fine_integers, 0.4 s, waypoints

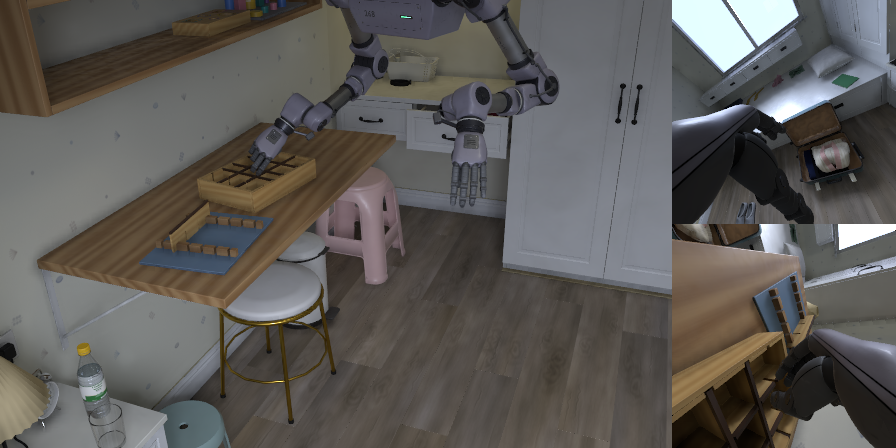R 275 -362 984, 16 -60 -79, 92 37 -9, 16, tips 15 31 124, 22 63 125, 5 62 125, -11 40 65, -27 37 58. L 306 367 1100, 7 -2 -100, -86 -51 -5, 96, tips 15 12 123, 26 -105 124, 5 -106 125, -16 -106 122, -40 -102 103. Base. Camera 1597 1147 1757, -66 -60 -44, -66 75 -4
27519,-36206,98369,14111,21602,-5935,1586,1513,3139,12403,2188,6289,12489,500,6161,12490,-1130,3979,6483,-2697,3710,5771,30582,36732,109964,-27165,15392,-1054,9600,1501,1197,12309,2592,-10542,12444,500,-10619,12530,-1612,-10634,12168,-3972,-10202,10318,0,0,0

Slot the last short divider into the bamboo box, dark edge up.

34685,-36005,99190,8312,23927,-3896,1546,1487,3158,12400,2153,6218,12485,500,6190,12458,-1133,3980,6548,-2688,3749,5886,30597,36739,109961,-27162,15386,-1049,9600,1500,1195,12310,2592,-10540,12445,500,-10616,12531,-1612,-10634,12168,-3972,-10201,10319,1,-1,2
